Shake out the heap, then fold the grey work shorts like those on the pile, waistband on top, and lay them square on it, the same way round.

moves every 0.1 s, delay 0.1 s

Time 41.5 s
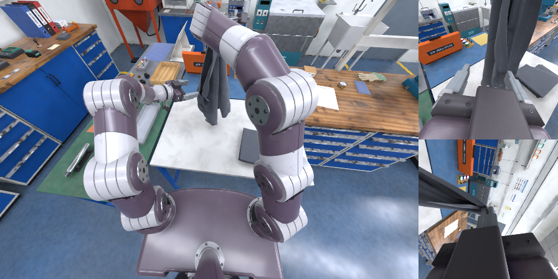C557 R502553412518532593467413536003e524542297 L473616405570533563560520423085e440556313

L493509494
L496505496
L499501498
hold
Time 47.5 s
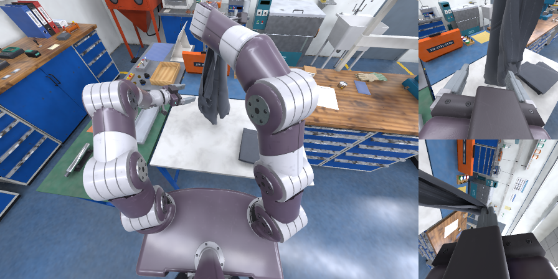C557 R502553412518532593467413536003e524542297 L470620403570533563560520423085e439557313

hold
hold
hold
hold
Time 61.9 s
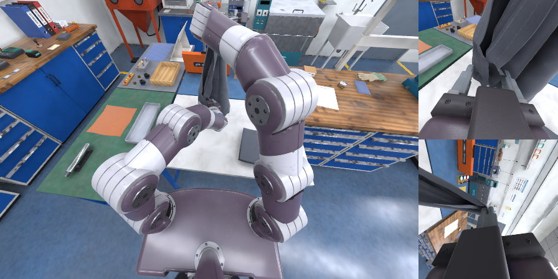C557 R502553413518532593467413536003e523542297 L491635401476534591597500526066e476569306

hold
hold
hold
hold
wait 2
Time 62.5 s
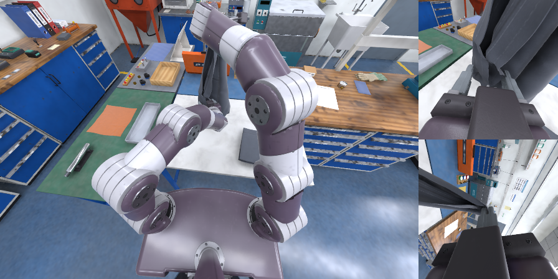C557 R502553413518532593467413536003e523542297 L491635401476534591597500526066e476569306

hold
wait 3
L500499499500500500490
L501499499500500500490
L502499498501500500490
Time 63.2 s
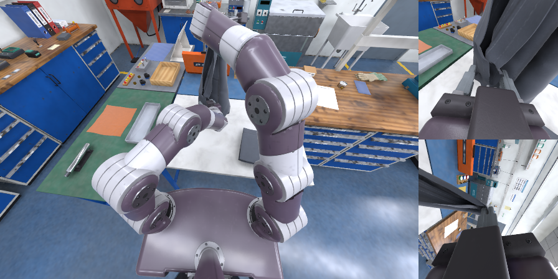C557 R502553413518532593467413536003e523542297 L491635401476535591597500526056e476569306

L502499498501500500490
L501499499500500500490
L501499499500500500490
L501499498500500500490
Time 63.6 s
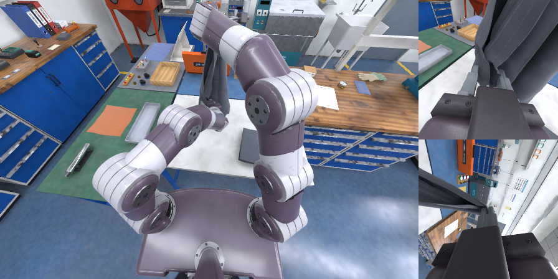C557 R502553413518532593467413536003e523542297 L491635401476534591597500526036e476569306

L502499498500500500490
L502498499500500500490
L501498499500500500490
L500499498500500500490
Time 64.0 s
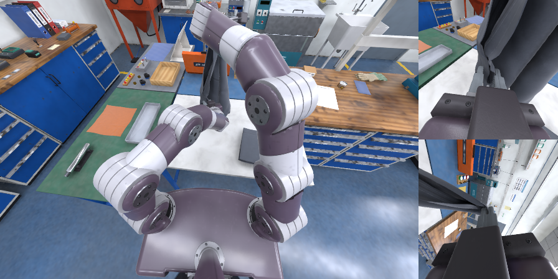C557 R502553413518532593467413536003e523542297 L492635401476534591597500526016e477569306

L500499498500500500492
L500499499500500500493
hold
L500499499500500500495
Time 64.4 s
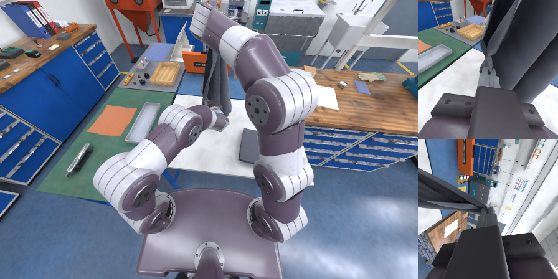C557 R502553413518532593467413536003e523542297 L492635401476534591597500526005e477569306

hold
hold
hold
hold
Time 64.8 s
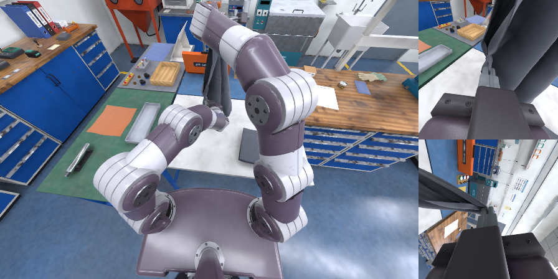C557 R502553413518532593467413536003e523542297 L492635401476535591597500526003e477569306

hold
hold
hold
hold
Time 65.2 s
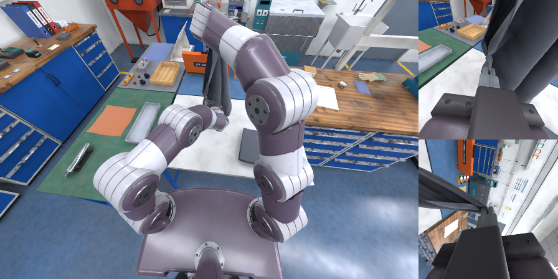C557 R502553413518532593467413536003e523542297 L492635401476535591597500526003e477569306

hold
hold
hold
hold
hold
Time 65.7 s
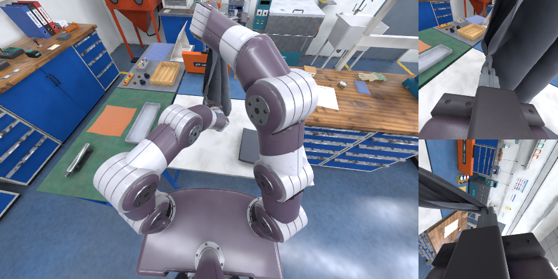C557 R502553413518532593467413536003e523542297 L492635401476535591597500526003e477569306

hold
hold
hold
hold
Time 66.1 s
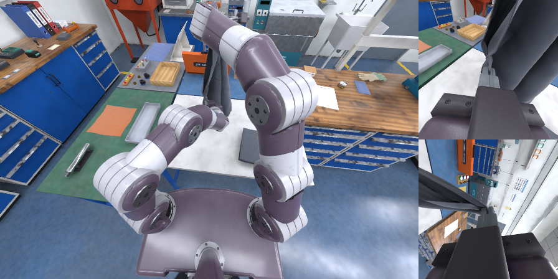C557 R502553413518532593467413536003e523542297 L492635401476535591597500526003e477569306

hold
hold
hold
hold
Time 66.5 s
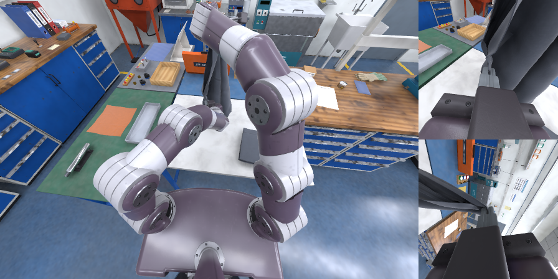C557 R502553413518532593467413536003e523542297 L492635401476535591597500526003e477569306

hold
hold
hold
hold
hold
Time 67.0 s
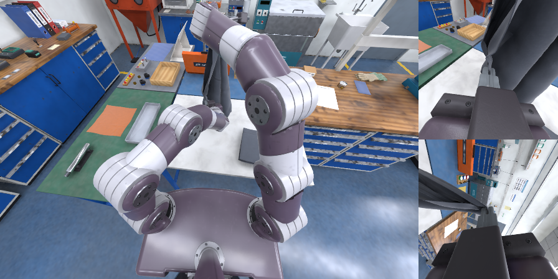C557 R502553413518532593467413536003e523542297 L492635401476535591597500526003e477569306

hold
hold
hold
hold
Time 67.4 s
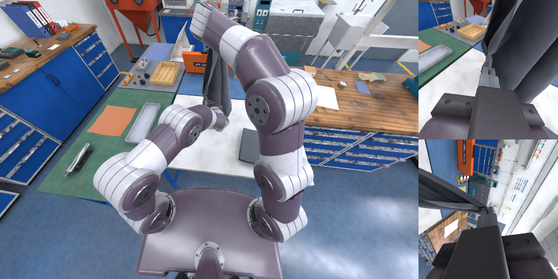C557 R502553413518532593467413536003e523542297 L492635401476535591597500526003e477569306

hold
hold
hold
hold
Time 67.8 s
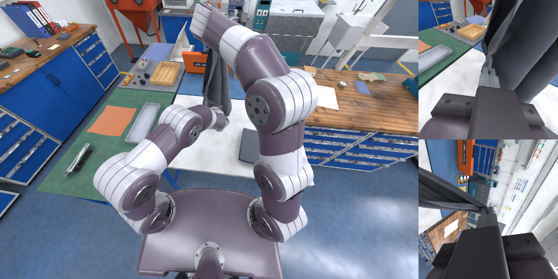C557 R502553413518532593467413536003e523542297 L492635401476535591597500526003e477569306

hold
R502500498501500501500 L495498499500502503500
R503501498500500502500 L490498499499504506500
R504502498499500502500 L487498500498506508500
R505502498499500502500 L485499500497507509500
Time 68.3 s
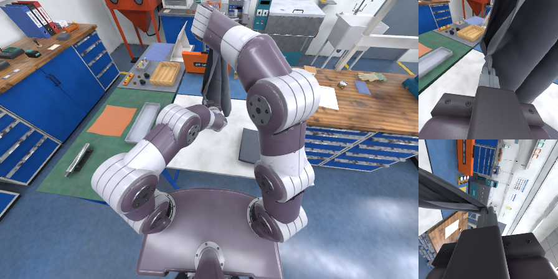C557 R503553412517533593469412537003e524541297 L489635401478534591597506522003e474568306

R506503498499500502500 L482498500497507510500
R507504498499500503500 L480496501498507511500
R507504497498500503500 L477494501497508512500
R507503497498501503500 L475492501497508513500
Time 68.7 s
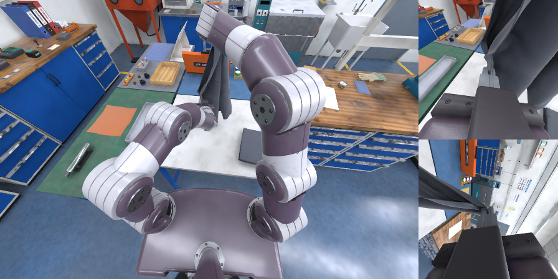C557 R506555412516535592472412539003e526541296 L483634402482534592597520511003e469566305

R508503497498501504500 L472490502497508513500
R509505498498500504500 L470487503496509513500
R509505498498500504500 L469483503496510514500
R508505497498501504500 L468480504497510515500
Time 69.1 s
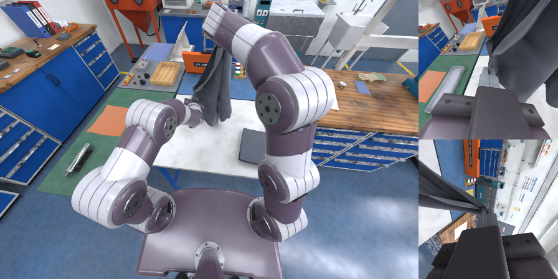C557 R509558412515540591477412542003e528540296 L470630404488536592592539497003e461561303

R509505497498501504500 L467476505496510515500
R509505498498500504500 L468472505496509515500
R509505498498500504500 L470468505496509515500
R510505497498501504500e502499500 L473465506496510514500e487484493
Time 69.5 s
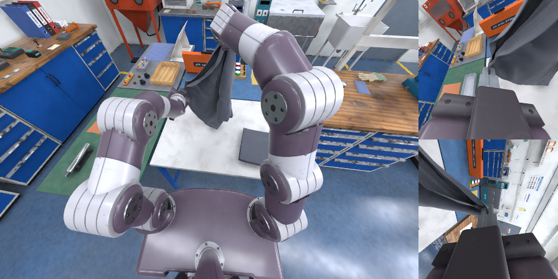C557 R513561412513544589483412545003e530539295 L456620407494540592579558480003e453555299

R510505497497501504500e501500500 L476463506496511514500e488481496
R509505498497500504500e502500501 L480464506497510515500e491479500
R508504498498500504500 L484467505497508514500
R508503498499500503500 L489471504498507511500
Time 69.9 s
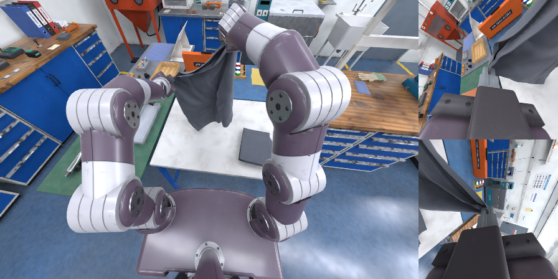C557 R517564411510548587489414549003e532539295 L445603411499545589557574464003e447545296

R507503497499501502500 L491474503498507510500
R505503497499501502500 L494478503499506508500
R504502498499500502500 L497482503500505506500
R504501498499500502500 L498482502500504506500
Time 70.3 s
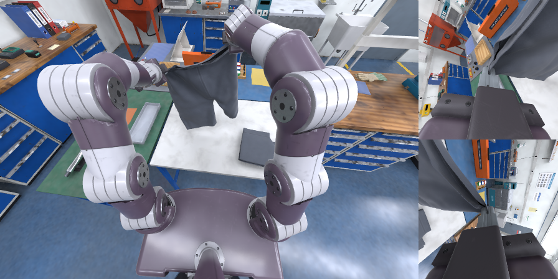C557 R519566411509550586493414551003e533538294 L441595412501548588543579456003e445537298

R504500498 L498483501499504506500
R504501498499500502500e501500502 L498482501499505506500e498499500
R506502497499500503500 L498477503498506508500e499505498
R507504497498501503500 L498475503497507511500
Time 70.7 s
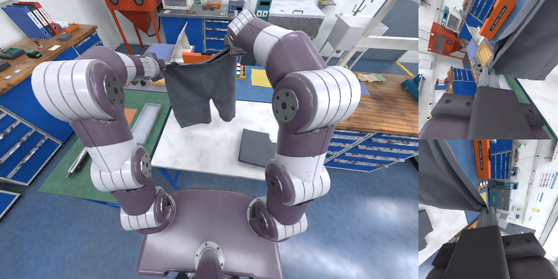C557 R521568411507552585495415553003e534539294 L441590414504549587533581453003e445537297

R507502498498501503500 L497470502496507513500
R507504498498501503500 L498475502497507512500
R507504498499501503500 L500479502498507510500
R507503498499500502500 L500481501498507510500
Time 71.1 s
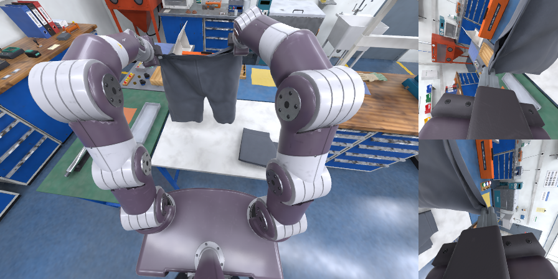C557 R524569411506555583500417555003e536538294 L440578415504554584513583446003e445537298

R506502498498500502500 L501484501498506509500
R505502497 L501486501499505507500
R503501498500500502500 L501491500499504505500
R502499498500500501500 L500496498500502502500
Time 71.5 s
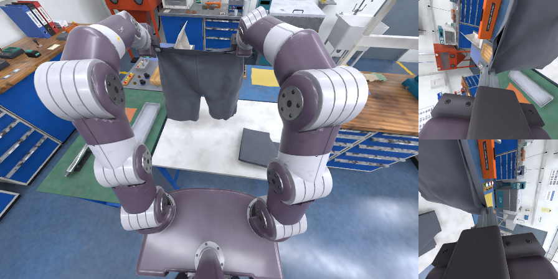C557 R526571410505557582502418557003e536538294 L440572416504557582499582443003e445538299

hold
R501499498500501500500
hold
hold
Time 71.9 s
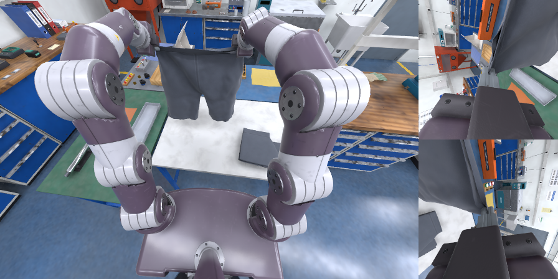C557 R526571410504557582503418557003e537538294 L440572416505557582497582443003e444538299

hold
hold
hold
hold
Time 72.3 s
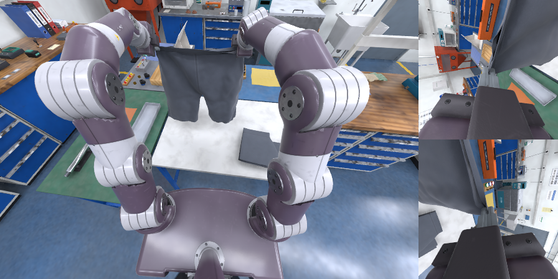C557 R526571410504557582503418557003e537538294 L440572416505557582497582443003e444538299

hold
hold
hold
hold
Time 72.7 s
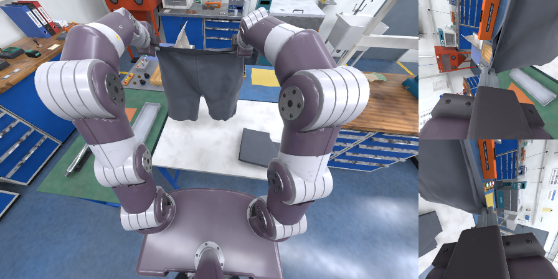C557 R526571410504557582503418557003e537538294 L440572416505557582497582443003e444538299

hold
hold
hold
hold
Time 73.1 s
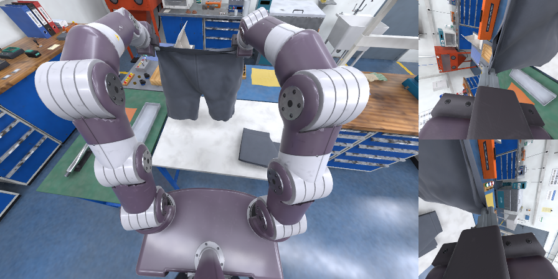C557 R526571410504557582503418557003e537538294 L440572416505557582497582443003e444538299

hold
hold
hold
hold
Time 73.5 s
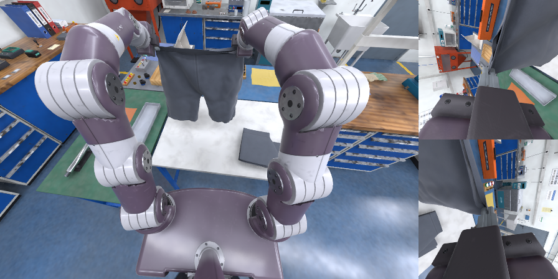C557 R526571410504557582503418557003e537538294 L440572416505557582497582443003e444538299

hold
hold
hold
hold
